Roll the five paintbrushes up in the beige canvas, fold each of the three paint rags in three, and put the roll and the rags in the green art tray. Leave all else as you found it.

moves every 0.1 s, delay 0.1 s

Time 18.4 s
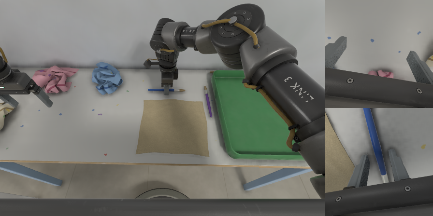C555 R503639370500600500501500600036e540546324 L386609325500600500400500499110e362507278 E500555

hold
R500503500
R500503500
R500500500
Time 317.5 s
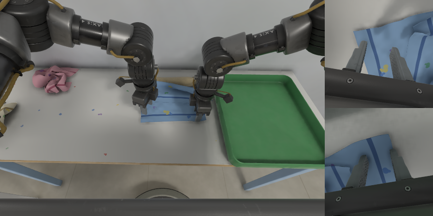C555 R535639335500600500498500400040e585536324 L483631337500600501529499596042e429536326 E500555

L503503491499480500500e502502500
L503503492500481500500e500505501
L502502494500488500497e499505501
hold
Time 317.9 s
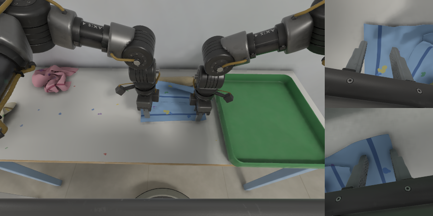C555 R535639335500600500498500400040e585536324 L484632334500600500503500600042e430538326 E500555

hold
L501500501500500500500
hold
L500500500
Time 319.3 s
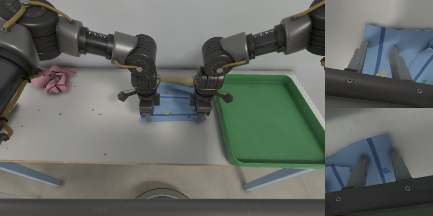C555 R535639335500600500498500400040e585536324 L485637334500600500502500600039e431541327 E500555

hold
L500500500
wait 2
L500501500
R500503500 L500502500
L500503500
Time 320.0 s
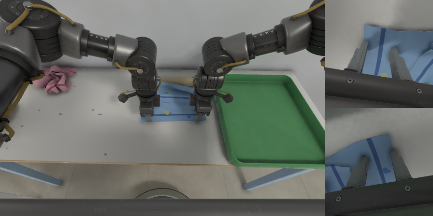C555 R535639335500600500498500400040e585536324 L485639334500600500502500600039e431543327 E500555

R500502500 L500503501
L500503501
L500504500
hold
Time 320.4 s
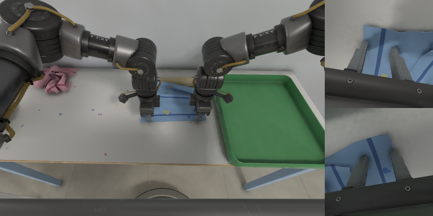C555 R535639335500600500498500400040e585536325 L485639334500600500502500600039e431544327 E500555

R500503500 L500503500
R500503500500500500495 L500503501500500500495
hold
R500502501
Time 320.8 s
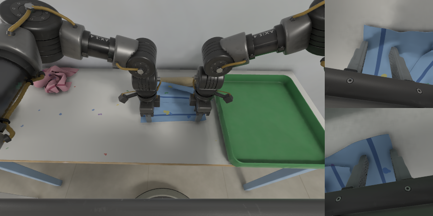C555 R535639335500600500498500400035e585536325 L485639334500600500502500600038e431544327 E500555

L500503501
R500503501500500500495 L500503501500500500496
R500503501 L500503502
R501503502501500500497 L500503502500500500496
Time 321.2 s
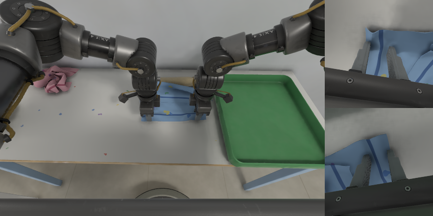C555 R535639335500600500498500400030e585536325 L485639334500600500502500600030e431544327 E500555

R501502502
R501502502500500500500
R500503501 L500504501
R500503501500500500495 L500503502501500500496
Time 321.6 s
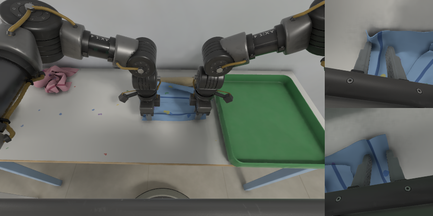C555 R535639336500600500498500400027e585536325 L485639334500600500502500600027e431544327 E500555

R500503501
R500503502500500500496 L500503502500500500495
R500502503
L500504502
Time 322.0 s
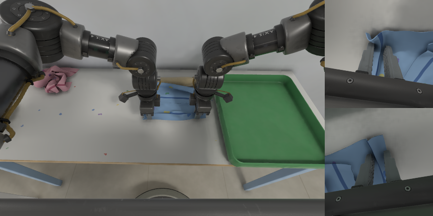C555 R535639336500600500498500400019e585536325 L485639335500600500502500600018e431544327 E500555

R501503502
R501503501500500500496 L500503501500500500497
L500503502500500500497
R500503502
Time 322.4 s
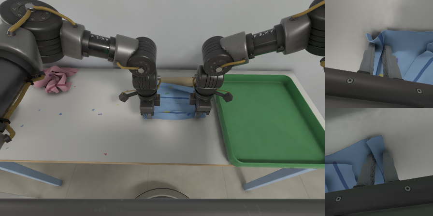C555 R535639336500600500499500400015e585536325 L485639335500600500502500600015e431544327 E500555

hold
R500503501500500500496 L500503501501500500495
R500503501
R501502502500500500497 L499504502500500500497
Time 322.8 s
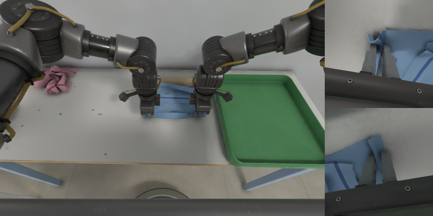C555 R535639336500600500499500400011e585536325 L485639335500600500502500600010e431544327 E500555

hold
R501503502 L499503502500500500503
hold
R500503501500500500497 L500503501500500500497
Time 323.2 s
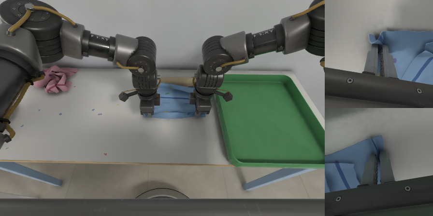C555 R535639337500600500499500400007e585536325 L485639336500600500502500600007e431544327 E500555

R500503502 L500503501
R500503501500500500505
L500503501500500500504
R500503501500500500497 L500503501500500500497
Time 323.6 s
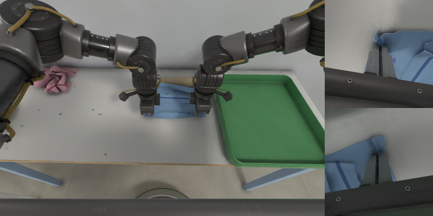C555 R535639337500600500499500400002e585536325 L485639336500600500502500600002e431544327 E500555

L500503502
R500503501500500500497
hold
hold
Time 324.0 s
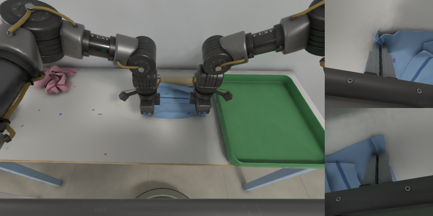C555 R535639337500600500498500400002e585536325 L485639336500600500502500600002e431544327 E500555

hold
L499504501500500500504
R500502501500500500504
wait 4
R500494498 L500496499
R500486495 L499487497
R500479492 L500480495
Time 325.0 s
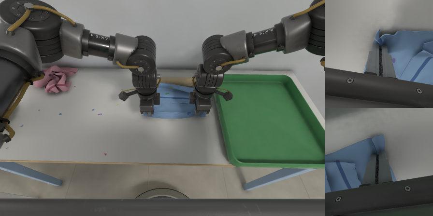C555 R535638337500600500499500400002e585536324 L485638336500600500502500600002e431543327 E500555

R500478491 L499477494500500501500
R499478491 L500478494e500478498
R500478492 L500478495e502473497
R500473492500500501500 L500473494500500499500e498469495
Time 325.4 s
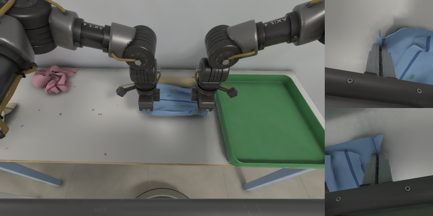C555 R535629333500600500498500400002e587529323 L485629334500600500502500600002e431534326 E500555

R500467492 L500467491500500498500
R500464490500500503500 L499464490500500497500
R499464490500500503500 L499464490499500497500
R499465491500500503500e512476488 L500465491499500497500
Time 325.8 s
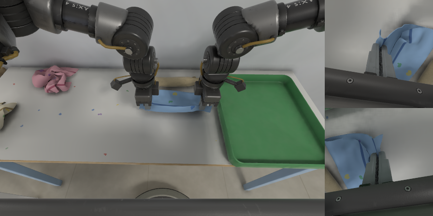C555 R535615330496600501498501400002e592520319 L485615330503600500502499600002e427524324 E500555

R499465491500500503500e510474487 L500465492499500497500
R500464491500500503500e512474485 L500464491500500497500
R500464490500500503500 L499464490500500497500
R500464491499500503500 L500464491500500497500
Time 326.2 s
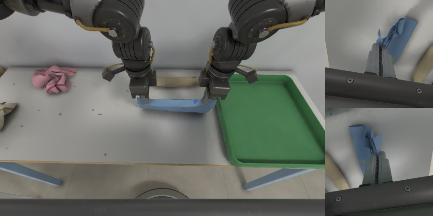C555 R535601326493600501498501400002e597510313 L485601327507600500502499600002e422515320 E500555

R500464491499500503500 L500464491499500497500
R500464492500500503500 L500464492499500497500
R500462493500500504500 L500462493500500496500
R499461493500500504500e512479481 L500461494500500496500e487476486
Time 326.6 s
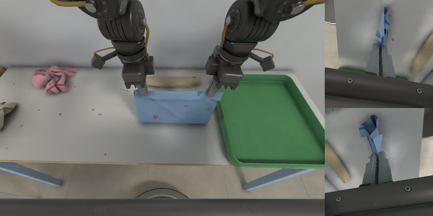C555 R535587323488599501498501400002e602502307 L485587324512599500502500600002e417507316 E500555

R499461494500500504500e511479480 L500461493500500496500e488475484
R499461494500500504500 L500461493499500496500e489470480
R500461494500500504500 L499461493499500496500e489471478
R500461493500500504500 L500461494500500496500e490475480
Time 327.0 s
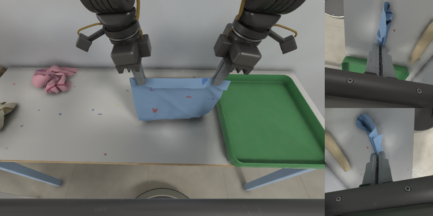C555 R535571321482598501498501400002e606495299 L485572321517599500502500600002e412496308 E500555

R500463494500500503500 L500463494500500497500e490481483
R500476496 L500476496500500498500
R500490498 L499490499
hold
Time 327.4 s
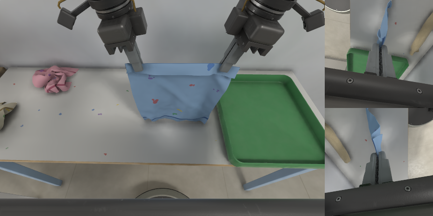C555 R535561319480598501498501400002e608490295 L485561320520598500502500600002e410491304 E500555

hold
hold
hold
L500500499
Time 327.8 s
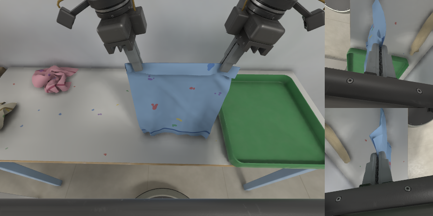C555 R535561319480598501498501400002e608490294 L485562320520598500502500600002e409491304 E500555

L500500499
hold
hold
hold
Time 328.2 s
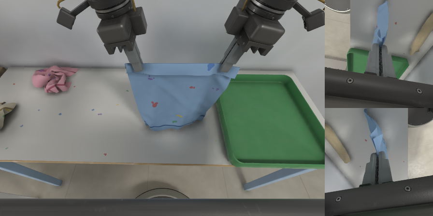C555 R535561319480598501498501400002e608490294 L485562319520598500502500600002e410491304 E500555

hold
hold
hold
hold
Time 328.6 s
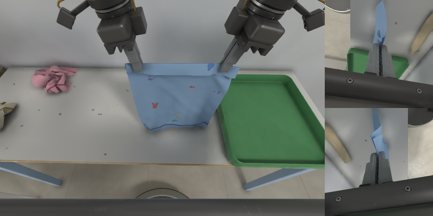C555 R535561319480598501498501400002e608490294 L485562319520598500502500600002e410491304 E500555

hold
hold
hold
hold
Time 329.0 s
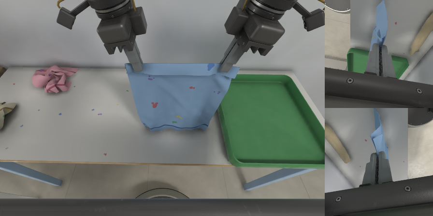C555 R535561319480598501498501400002e608490294 L485562319520598500502500600002e410491304 E500555

hold
hold
hold
hold
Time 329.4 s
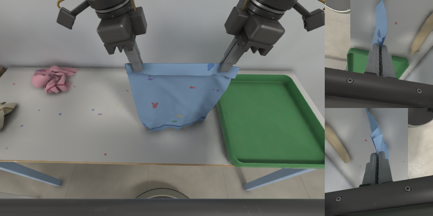C555 R535561319480598501498501400002e608490294 L485562319520598500502500600002e410491304 E500555

R500504492 L500504491
R500508483 L499508483
R500511477 L499511477
R500510479 L499511479
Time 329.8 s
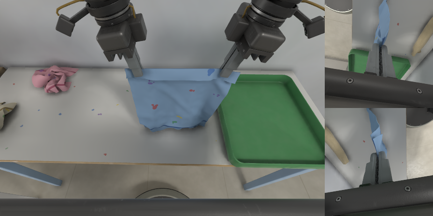C555 R535564314480598501498501400002e609491294 L485564314520598500501499600002e408492304 E500555

R500513492 L500513491
R500515506 L500515506499500501500
R500517515499500499500 L500517516
R501517518 L500517518500500502500
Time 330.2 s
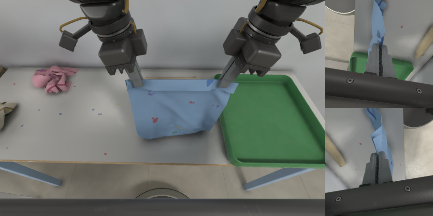C555 R535568313480598501498501400002e610494296 L485569313520598500501500600002e409494306 E500555

R501517520500500498500 L500517519
R501517522 L500517521501500502500
R501518524501500498500 L500518524
R501519525501500498500e489508512 L500518526500500502500e509509508
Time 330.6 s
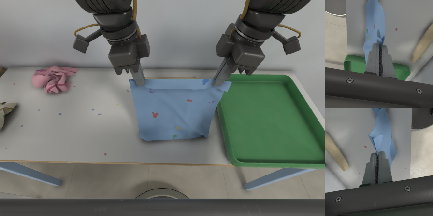C555 R535576322482598500498500400002e606499302 L485577322517599500502500600002e412499311 E500555

R501518525500500498500e488507511 L500518525e510508508
R500517524500500498500 L500517524501500502500
R500517524 L501518523
R500518524501500498500 L501518524501500502500
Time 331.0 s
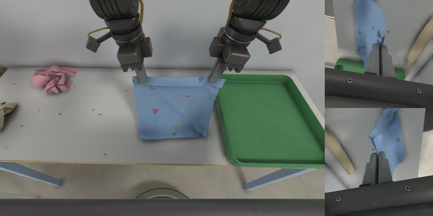C555 R535584332485599500498500400002e602502307 L485584332515599500502500600002e416503314 E500555

R501518525 L500518525
R501518525500500498500 L500518525500500502500
R501517524 L500518524
R500518524501500498500 L501518524501500502500
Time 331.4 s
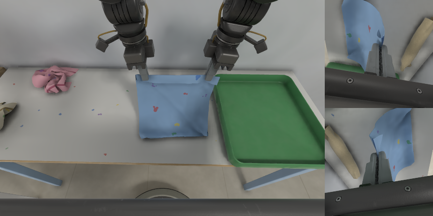C555 R535591341487599500498499400002e597507312 L485591342513599499502501600002e421508317 E500555

R500517524 L501517524
R500517524501500498500 L501517524
R501517523e485508509 L500517523500500501500
R500517523500500499500 L500517523500500502500
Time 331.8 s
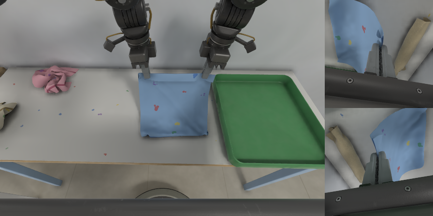C555 R535597349489599500498500400002e593510315 L485597350511599500502500600002e425512319 E500555

R501516523500500499500 L501516523
R501517523 L501516523
R501517523501500498500 L501517523501500501500
R500517523 L500517524
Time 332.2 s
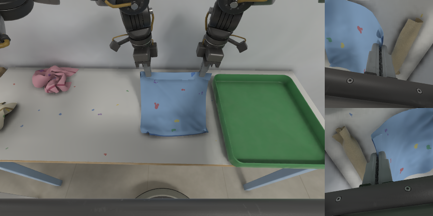C555 R536604360490600500498500400002e586516319 L485604360509600500502500600002e432518322 E500555

R499516524 L501517523500500502500
R501517524500500499500 L500516523
R501517523500500498500 L501517523
R501516521 L501515522501500501500
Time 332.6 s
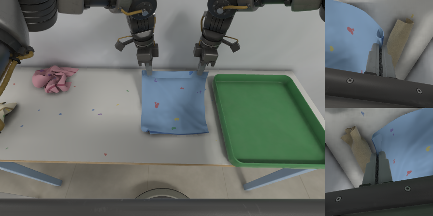C555 R536611369492600500499499400002e578521323 L485611369508600499502501600002e441524324 E500555

R499510515 L500511515
hold
hold
R500498499501500500500
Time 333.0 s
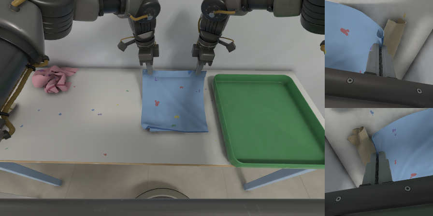C555 R536614373493600500498500400002e575524324 L486614373507600500502500600002e445527324 E500555

hold
R500500500
hold
hold
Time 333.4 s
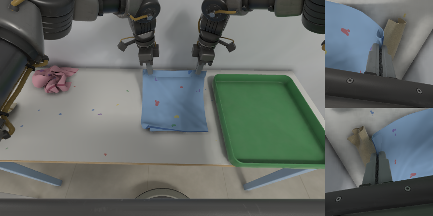C555 R536613373493600501498500400002e575524324 L486614373507600500502500600002e445527324 E500555

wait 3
R500498499 L500498499
R500487496500500501500 L500487496500500499500e494486497
R500475493500500502500 L500475493500500498500e490479496
R500466490500500503500 L499466490500500498500
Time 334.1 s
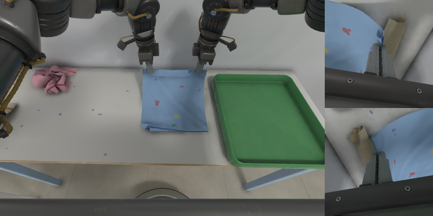C555 R536609371492600501498500400002e577521322 L486609372508600500502500600002e443523323 E500555

R500465489 L500465489500500498500
R500466490500500502500 L500466490500500497500
R499467491500500503500e509478490 L500467491499500497500
R500467491e509478489 L499467490499500497500
